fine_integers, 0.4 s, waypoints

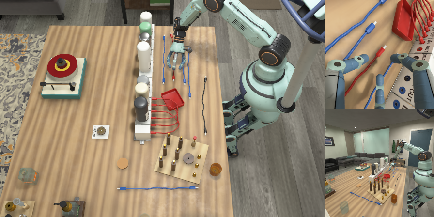R 450 -143 54, 14 65 -75, 92 20 34, 51, tips 0 -34 146, 29 17 147, -29 17 147. Base. Camera 505 965 1469, 1 -50 -87, -100 -1 0
45032,-14321,5364,-15601,-21963,-9427,5145,0,-3403,14631,2901,1684,14661,-2899,1699,14671,0,0,0

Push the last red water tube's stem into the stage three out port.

45243,-12955,3546,-16317,-21614,-9592,3839,0,-2732,14630,2178,1316,14665,-2174,1233,14675,1,2,1
